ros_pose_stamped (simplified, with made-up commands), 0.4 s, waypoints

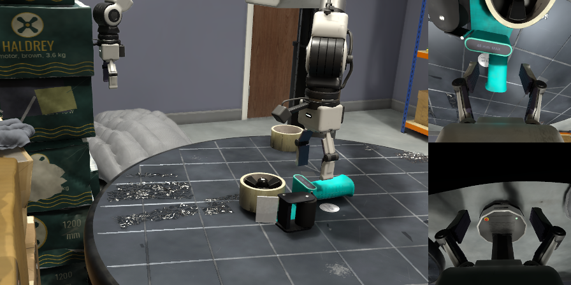R 646 2 813, 0 0 -100, 0 -100 0, 96. L 376 769 798, 0 0 -100, 8 -100 0, 68. Camera 895 1526 1149, -35 -88 -32, -93 36 3
right_pose: {position: {x: 0.6463, y: 0.0018, z: 0.8131}, orientation: {x: 1.000, y: -0.001, z: -0.001, w: 0.001}}
right_gripper: {position: 0.0960}
left_pose: {position: {x: 0.3760, y: 0.7689, z: 0.7982}, orientation: {x: 0.999, y: 0.040, z: 0.001, w: 0.002}}
left_gripper: {position: 0.0680}

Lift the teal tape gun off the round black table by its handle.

right_pose: {position: {x: 0.6466, y: 0.0019, z: 0.8127}, orientation: {x: 1.000, y: 0.000, z: -0.001, w: 0.000}}
left_pose: {position: {x: 0.3837, y: 0.7721, z: 0.7460}, orientation: {x: 0.999, y: 0.039, z: 0.002, w: 0.001}}
